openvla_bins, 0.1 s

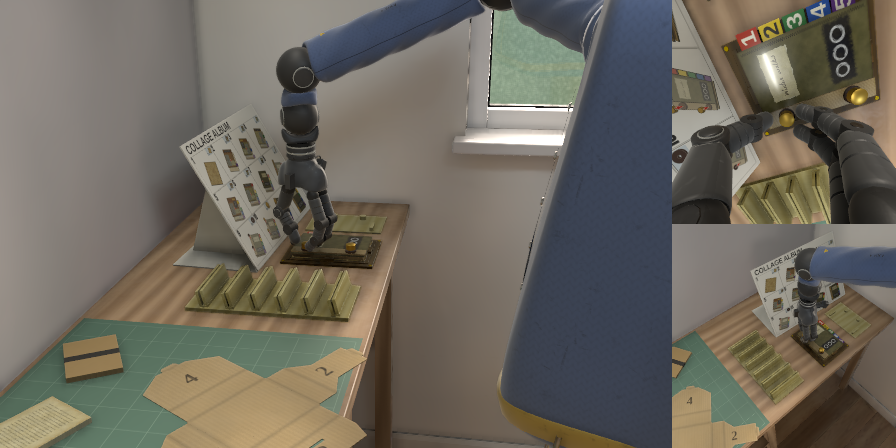R -67 28 1659, 2 93 36, 83 18 -53, 27, tips 0 -26 176, 15 24 178, -15 24 178. Base. Camera 654, -2 -94 -35

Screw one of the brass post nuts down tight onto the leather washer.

128 127 128 128 94 115 45 128 128 128 128 128 128 128 128 128 128 128 128
